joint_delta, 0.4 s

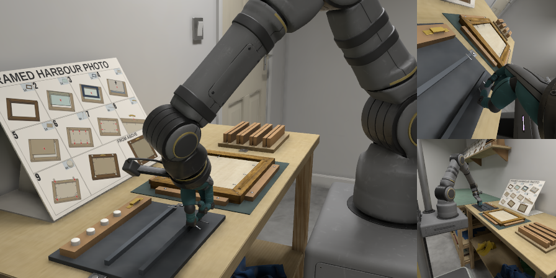R joints -37 28 3 110 -30 71 148, 365 144 20, -1 0 -100, 0 -100 0, 2, tips 14 29 90, 15 50 91, 5 36 62. Torso joints 538. Base. Camera 88 725 352, 39 -88 -27, -91 -40 0

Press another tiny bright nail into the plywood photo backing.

R497510499501499489514501t500500500i499500500m500500500
